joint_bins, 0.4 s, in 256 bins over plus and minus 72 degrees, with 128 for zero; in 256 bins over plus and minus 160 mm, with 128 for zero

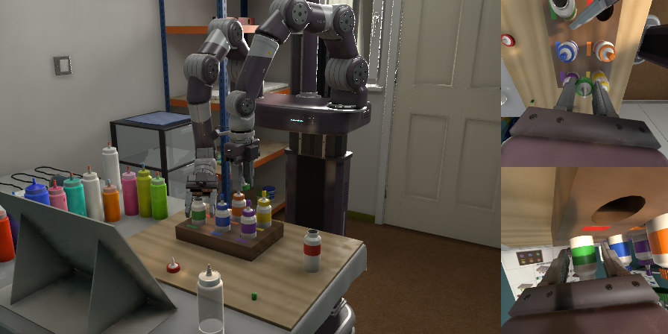R joints -1 44 73 72 -29 -65 -5, 448 -85 82, 71 45 -55, -53 85 1, 60. L joints -23 23 48 81 -1 29 106, 410 46 184, -1 2 -100, -99 14 2, 33. Torso joints 803. Base. Camera 1358 728 597, -79 -54 -30, -57 82 -1

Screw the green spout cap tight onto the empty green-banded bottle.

128 128 128 128 128 128 128 162 111 153 111 100 129 148 210 59 128 128 128 128
